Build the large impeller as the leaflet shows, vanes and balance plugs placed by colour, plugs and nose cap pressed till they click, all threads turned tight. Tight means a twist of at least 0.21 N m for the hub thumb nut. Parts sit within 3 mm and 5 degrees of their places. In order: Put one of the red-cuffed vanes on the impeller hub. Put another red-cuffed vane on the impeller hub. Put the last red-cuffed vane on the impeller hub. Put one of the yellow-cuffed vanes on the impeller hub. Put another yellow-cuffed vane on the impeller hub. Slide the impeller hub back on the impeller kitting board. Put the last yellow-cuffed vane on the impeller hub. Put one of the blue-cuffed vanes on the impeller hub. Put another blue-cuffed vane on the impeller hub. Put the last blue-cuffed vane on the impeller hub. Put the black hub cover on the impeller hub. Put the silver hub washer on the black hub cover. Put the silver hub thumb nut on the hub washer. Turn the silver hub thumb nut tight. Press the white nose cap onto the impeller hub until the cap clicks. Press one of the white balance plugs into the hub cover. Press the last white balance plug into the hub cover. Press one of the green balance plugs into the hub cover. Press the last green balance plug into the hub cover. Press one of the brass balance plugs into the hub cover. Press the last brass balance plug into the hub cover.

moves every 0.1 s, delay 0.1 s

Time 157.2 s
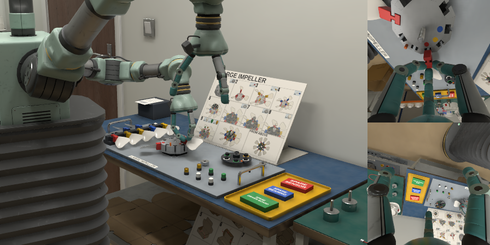C515 R518561532500600500454500589142t500418647i571541647m429541647e476492475 L506625643512597479549512586008t500516646i510493646m493496644e435575684

L498503502496500500500
hold
hold
hold
hold
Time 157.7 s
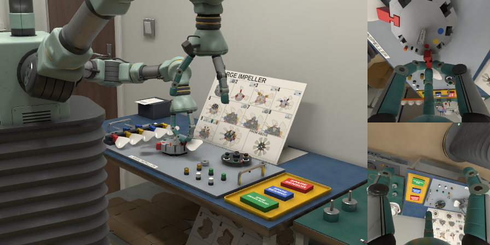C515 R518561532500600500454500589142t500418647i571541647m429541647e476492475 L506626643511596476549516586008t500516646i510493646m493496644e434576684

hold
hold
L499499499
L499499498
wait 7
L499499500
L499500501
L499502501
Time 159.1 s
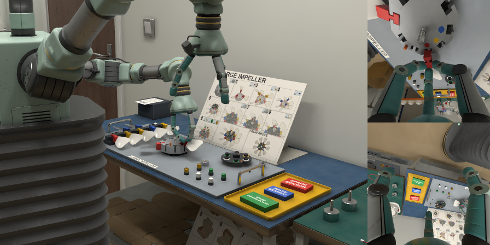C515 R518561532500600500454500589142t500418647i571541647m429541647e476492475 L506626642511596476549516586008t500516646i510493646m493496644e434577684

L499504501
L499507500
L499509500
L498511500
L498511500
